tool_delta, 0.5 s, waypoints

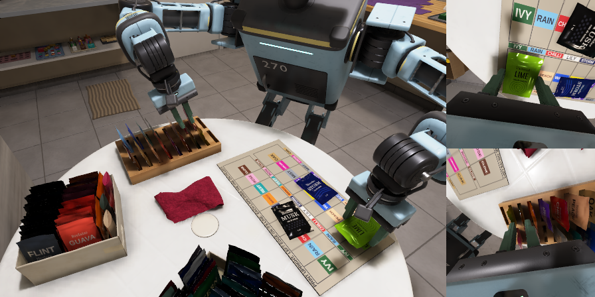R -104 444 619, 24 96 11, -85 26 -45, 19. L 304 526 334, 0 100 2, -47 -2 88, 63. Base. Camera 570, 0 66 75, 100 0 0

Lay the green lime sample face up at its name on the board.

R494503502500497497500 L497497502502499496497 B500500500
